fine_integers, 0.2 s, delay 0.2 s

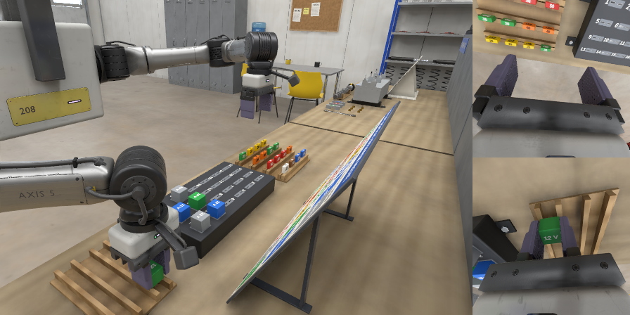R 624 -155 40, 0 0 -100, 1 -100 0, 27. L 532 342 194, 0 0 -100, 0 -100 0, 94. Base. Camera 928 -386 409, -49 77 -41, 84 55 3
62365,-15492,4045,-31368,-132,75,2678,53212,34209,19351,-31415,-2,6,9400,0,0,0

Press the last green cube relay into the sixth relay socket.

62157,-15280,7075,-31368,-135,78,0,53221,34208,19330,-31415,-2,5,9400,-10,0,0
